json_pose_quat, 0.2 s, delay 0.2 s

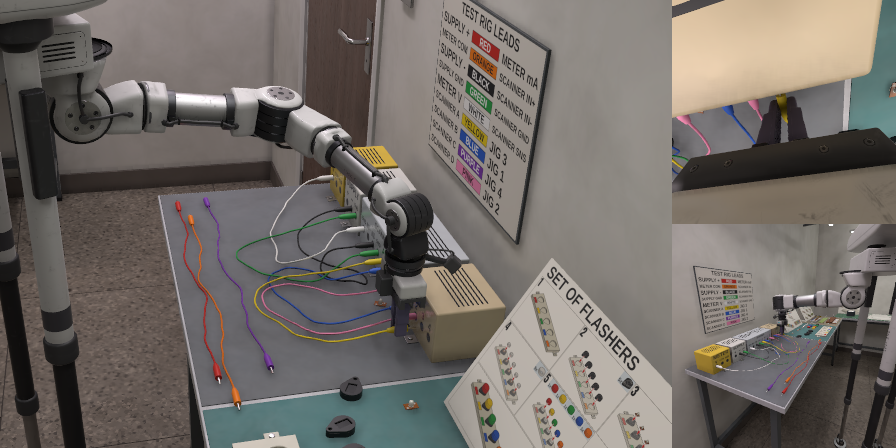R 623 -459 46, 0 -1 -100, -35 -94 0, 10. Base. Camera -253 -1430 946, 53 71 -47, 82 -58 5
{"arm": {"position": [0.623, -0.459, 0.046], "rotation": [0.003, 0.984, -0.178, 0.002], "gripper": 0.010}, "base": [0.000, 0.000, 0.000]}

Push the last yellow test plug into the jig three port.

{"arm": {"position": [0.638, -0.464, 0.046], "rotation": [0.005, 0.984, -0.177, 0.007], "gripper": 0.000}}
